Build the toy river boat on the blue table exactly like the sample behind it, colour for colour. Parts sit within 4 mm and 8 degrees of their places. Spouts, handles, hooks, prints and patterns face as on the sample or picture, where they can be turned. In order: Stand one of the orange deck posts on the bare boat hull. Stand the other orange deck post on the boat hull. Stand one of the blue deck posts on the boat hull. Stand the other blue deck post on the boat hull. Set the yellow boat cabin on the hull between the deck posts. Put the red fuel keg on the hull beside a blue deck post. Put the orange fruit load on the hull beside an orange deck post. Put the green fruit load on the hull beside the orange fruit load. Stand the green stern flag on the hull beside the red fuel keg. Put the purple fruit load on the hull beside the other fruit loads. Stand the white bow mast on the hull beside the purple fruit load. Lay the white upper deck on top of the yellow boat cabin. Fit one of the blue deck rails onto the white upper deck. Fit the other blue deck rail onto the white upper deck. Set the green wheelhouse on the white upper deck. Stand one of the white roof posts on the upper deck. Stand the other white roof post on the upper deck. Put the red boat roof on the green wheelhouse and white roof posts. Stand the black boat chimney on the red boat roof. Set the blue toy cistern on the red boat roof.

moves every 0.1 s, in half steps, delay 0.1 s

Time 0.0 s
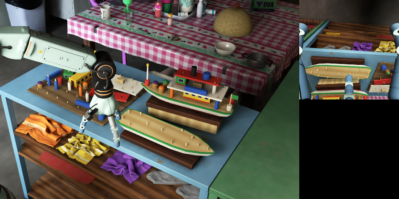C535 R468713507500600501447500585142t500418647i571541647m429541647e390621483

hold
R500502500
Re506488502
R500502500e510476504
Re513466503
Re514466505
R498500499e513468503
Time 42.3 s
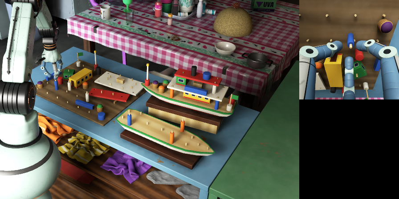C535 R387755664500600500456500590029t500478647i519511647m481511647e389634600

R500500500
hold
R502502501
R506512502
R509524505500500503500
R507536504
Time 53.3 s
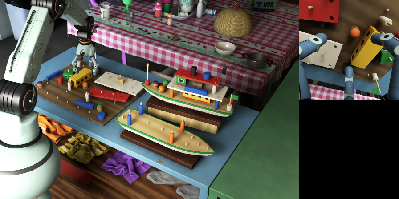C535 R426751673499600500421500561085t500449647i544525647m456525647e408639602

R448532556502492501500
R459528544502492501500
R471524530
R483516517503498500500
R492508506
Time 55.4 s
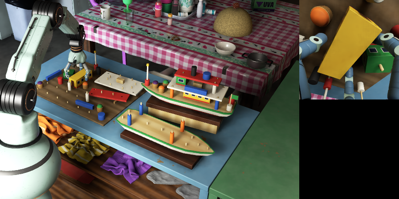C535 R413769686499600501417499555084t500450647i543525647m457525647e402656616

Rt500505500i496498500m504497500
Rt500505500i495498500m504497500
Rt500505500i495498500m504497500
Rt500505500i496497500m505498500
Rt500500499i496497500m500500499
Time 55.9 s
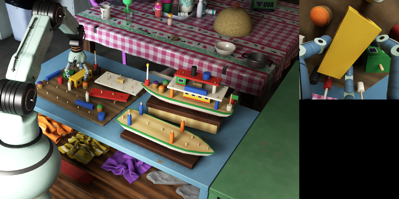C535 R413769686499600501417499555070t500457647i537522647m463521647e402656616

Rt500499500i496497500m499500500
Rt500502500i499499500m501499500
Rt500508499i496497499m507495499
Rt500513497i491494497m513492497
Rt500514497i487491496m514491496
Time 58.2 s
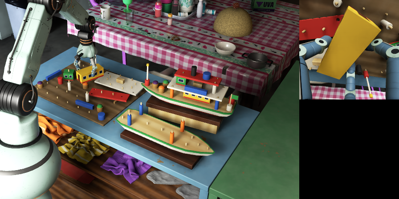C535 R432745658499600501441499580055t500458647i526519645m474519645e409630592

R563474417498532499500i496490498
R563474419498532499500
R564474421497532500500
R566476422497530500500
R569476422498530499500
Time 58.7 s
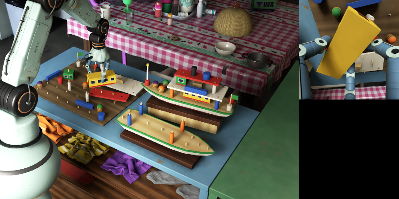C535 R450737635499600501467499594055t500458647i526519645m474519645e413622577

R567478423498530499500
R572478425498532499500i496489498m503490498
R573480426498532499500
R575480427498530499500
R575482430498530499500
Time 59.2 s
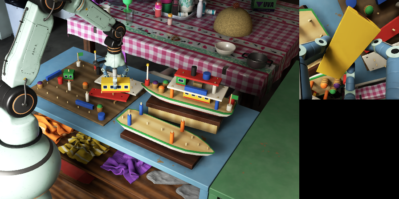C535 R469731614499600501497499600055t500458647i526519645m474519645e417619567

R578488430498532499500
R578498430498532499500
R579510431498532499500i497489498m502490498
R578526433498530499500
R573538439498528499500
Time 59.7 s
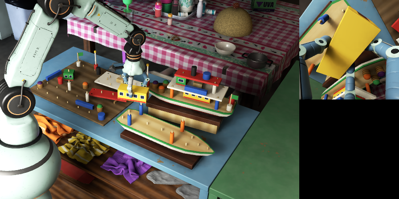C535 R491730594500600500526500596055t500458647i526519645m474519645e426621561

R570544442500528500500
R563546449500524500500
R555544455498520499500
R542540465498516499500i498489498
R526534480500510497500
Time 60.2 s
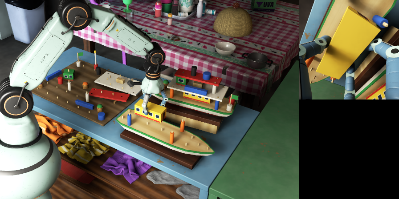C535 R509742579499600500549500587055t500458647i526519646m474518645e442630558

R512526489500506497500
hold
hold
Ri499489498m501490499
hold
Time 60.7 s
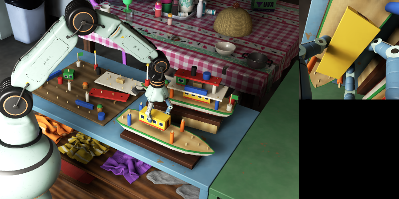C535 R513747576500600500553500584055t500458647i526518646m474518645e445633558

R502502501
R502506501
R500508503
R500508503
R500506500
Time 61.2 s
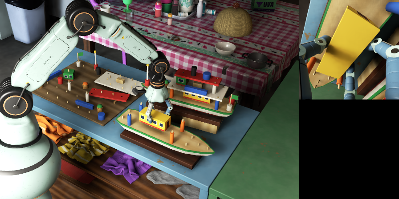C535 R513748576500600500553500585055t500457647i526518646m474518645e446634558

R500506500
R500508500
R500508500
R500508500
R500510500
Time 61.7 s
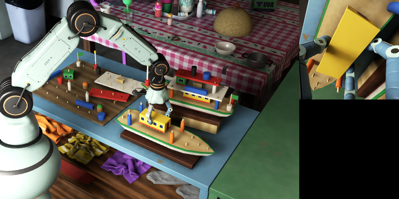C535 R513750577500600500553500585055t500457647i526518646m474518645e447635559

R500510500
R500508500i493493497m507493497
R500508500
R498508499
R497506500
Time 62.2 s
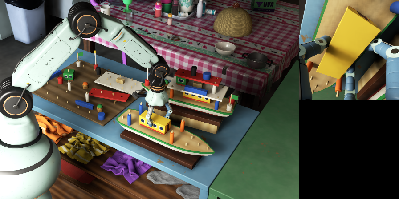C535 R513753577500600500553500585054t500458647i526519645m474519645e448636559

hold
R500500500
Rt500514497i495491497m505491497
hold
hold
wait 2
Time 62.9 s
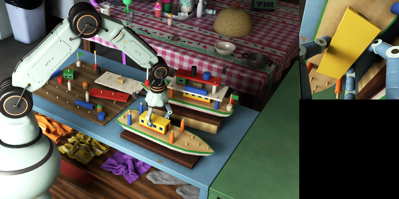C535 R513753577500600500553500585054t500458647i525519645m475519645e448636559

Rt500511498i496494499m504494499
Rt500504500i499498500m501498500
Rt500499500i501500500m499500500
Rt500497500i503501500m497501500
Rt500495500i505502500m495502500
Rt500491500i515506501m485506501
Rt500493500i514504501m486504501
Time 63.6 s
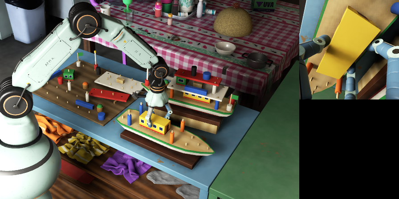C535 R513754577500600500553500585060t500455647i528521645m473521645e448636559

Rt500499500
R500496500i504500500m495500500
R500478500
R497456503t500505500i495496501m505496501
R480440517t500512500i490493501m510494501
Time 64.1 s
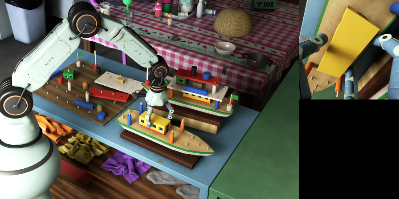C535 R513751577500600500553500585080t500451647i541524646m459524646e447635559

R462434534t500512499i490494500m510494500
R442446550t500512500i489494500m511494500
R426464563t500513500i490494500m511494500
R421478569500502503500t500502499i497498499m503498499
R417488570t500506498i492495497m508495497
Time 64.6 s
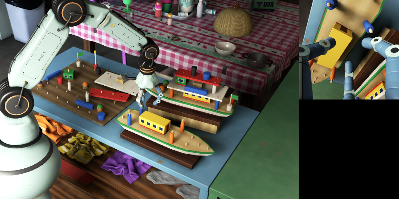C535 R501737587501600500553500585049t500467647i528516647m472516647e434625561

R415498572t500502499i497498499m502498499
R417504570t500508499i493496498m507496498
R418508572t500509498i490494497m510494497
R418512572t500501501i501501501m500500501
R418516569t500500501i499500501m500500501
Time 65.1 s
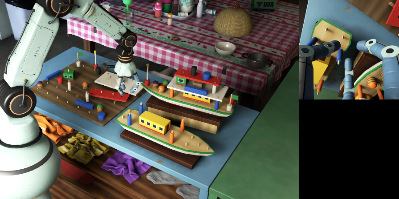C535 R477736607500600500554500584029t500476645i519511644m481511644e422621567

R417516570t500496502i506503503m494503503
R418516569
R418518569m497502501
R417520570503502500500
R418520569
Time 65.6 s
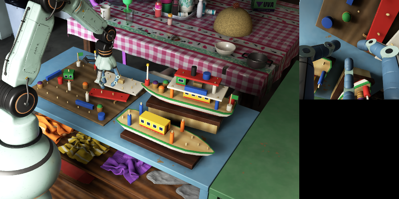C535 R454741626500600500554500584035t500474646i522513647m478513646e415621575

R417520570
R419520570
R419522570
R418522569
R419522567
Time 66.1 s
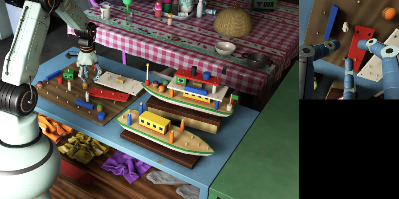C535 R432747645500600500555500583036t500474646i523513647m477513646e408625586

R421524569
R421526569
R418528569
R421528566
R422530567502502501500
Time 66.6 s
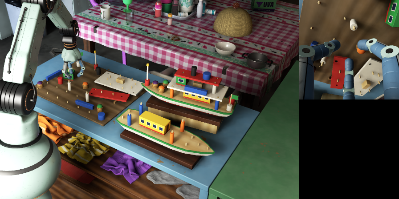C535 R409753664500600500555500583036t500474646i523513647m477513646e399634599

R432530560
R445530547
R457528537
R470520525
R484510512
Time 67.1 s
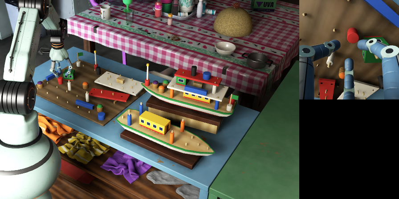C535 R391761679500600500556500583036t500474646i523513647m477513646e391645610

R495504503
hold
hold
R501510498
R501522498
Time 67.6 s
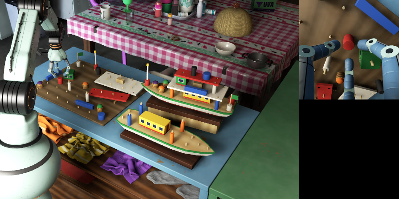C535 R389763680499600501556500583036t500474646i523513647m477513646e390647612

R501528498
R500528500
R500524500
R500518500
R500512500
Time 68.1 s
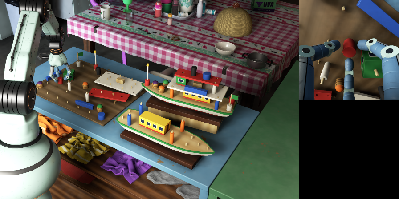C535 R389770680499600501556500583036t500474646i523513647m477513646e390650614

R500508500
hold
hold
Rt500505500i495498500m504498500
hold
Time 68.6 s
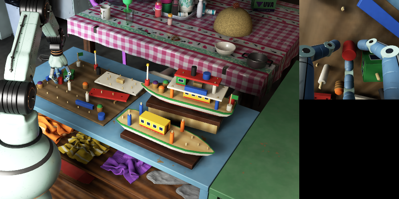C535 R390772680499600501556500583036t500474646i523513647m477513646e390651615

Rt500505500i495497500m504498500
Rt500505500i495497500m504498500
Rt500505500i495497500m504498500
Rt500505500i495497500m504497500
Rt500501500i498499499m500499500
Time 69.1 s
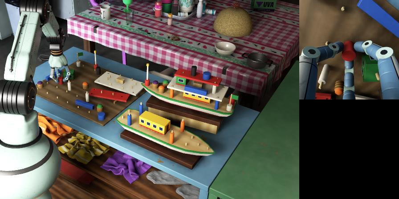C535 R390771680499600501556500583022t500481647i516509647m482510647e390651615

Rt500503498i495496497m505497498
Rt500507496i491494494m509495495
Rt500509496i488493494m512494494
Ri489493494
hold
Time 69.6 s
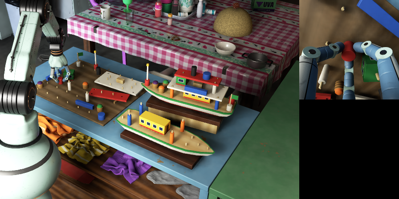C535 R390772680499600501556500583020t500482646i515509646m483509646e390651615

Rm510494495
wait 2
R503480497
R508456491
R524440476
R540432458
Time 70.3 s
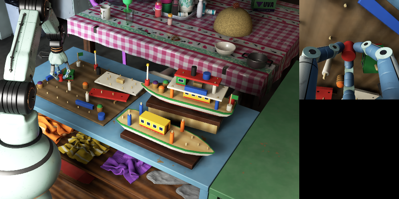C535 R391765678499600501556500583020t500482646i515509646m483509646e391648613

R550430446
R559436440
R565452432
R570470426498498499500
R574482422
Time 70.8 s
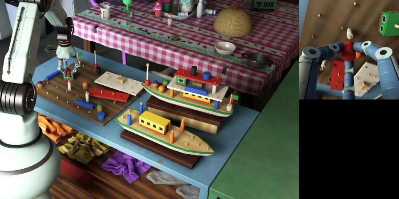C535 R407749662499600502556499583020t500482646i515509646m483509646e397632597

R576486423
R577488421
R574492422
R574494422
R576494420
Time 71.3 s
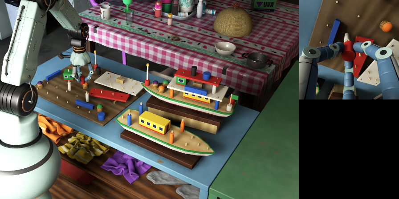C535 R428746640499600501555499583020t500482646i515509646m483509646e405623583

R576494420
R576496420
R574498422497498500500i490493495
R574500422
R576502423
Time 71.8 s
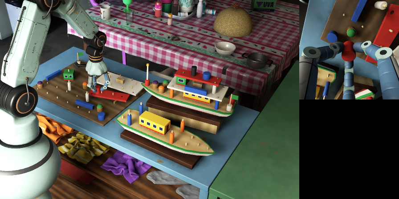C535 R448745618499600501554500584020t500482646i515508646m483509646e412619572

R576504423
R574504422
R572506425
R565508432
R556510443
